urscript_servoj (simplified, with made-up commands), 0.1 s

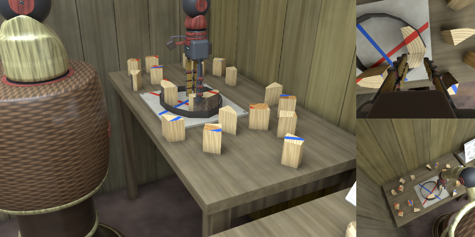R joints -9 12 38 105 0 23 2, 484 76 91, 1 0 -100, 12 -99 0, 44. Torso joints 194. Base. Camera 258 -904 497, 15 88 -44, 98 -17 -1
servoj([-0.1623, 0.2148, 0.6700, 1.8370, 0.0070, 0.4088, 0.0328])
rq_move(169)
set_torso([0.194])
set_base([0.000, 0.000, 0.0000])

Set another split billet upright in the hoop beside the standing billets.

servoj([-0.1770, 0.1721, 0.6478, 1.8565, 0.0057, 0.4532, 0.0488])
set_base([0.000, 0.000, 0.0001])
